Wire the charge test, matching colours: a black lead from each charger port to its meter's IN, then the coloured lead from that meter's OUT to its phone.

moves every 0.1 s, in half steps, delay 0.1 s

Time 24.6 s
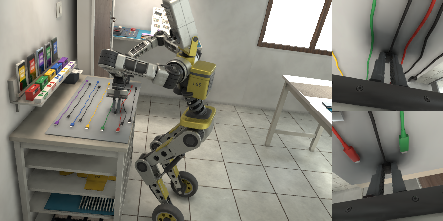C527 R457695725500590543400500501015e507613742 L456695610501591458600500503011e450606573

R499484494496504503500 L499484506502498502500
R494466489493508507500 L498470511507492507500
R489454482490512512500 L494460515512488512500
R477452473484516515500e511476504 L489460516517484517500
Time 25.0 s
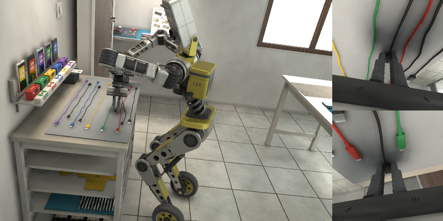C527 R456690723499592539400496506015e509610743 L455690612500592461600503507011e451603570

R467458471479518518500e506480501 L480462514520480521500
R458462469479520522500e504490501 L470464513520480521500
R454464469479522522500e500494498 L466466512520480521500
R452464468479520522500e497496496 L464468512520480521500
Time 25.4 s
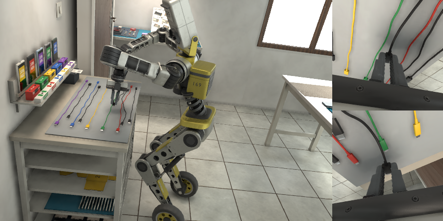C527 R448680717489596526404484522015e510607743 L450682615490596474596516522011e455598563

R450462468479520522500 L463468510522480521500
R450464470479520520500 L463466510522480521500
R450464468479520520500 L464466512520480521500
R452464468479520522500 L464466512520478521500
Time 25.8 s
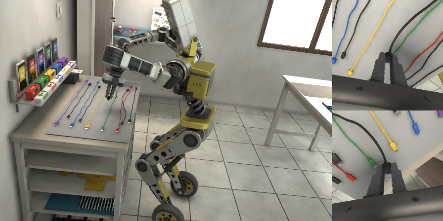C527 R437672710478597513412474540015e509607742 L442674618477597488588526541011e458596556

R452462470479520522500 L463466510520478521500
R450462470479520522500 L463464510520480521500e513488480
R450462470479520522500 L463464510522480523500e513490484
R452462470479522522500 L463464508522480523500
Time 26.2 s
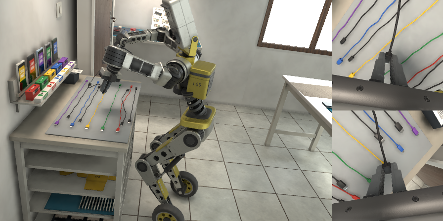C527 R426664703463593502424468557015e507606740 L434666620463593497575532559011e461595552

R452462468479520522500 L463464508520480521500
R450462470479520522500 L463464510520480521500
R451460472479520522500 L463464510520480521500
R451460472479520520500 L463464508520480521500
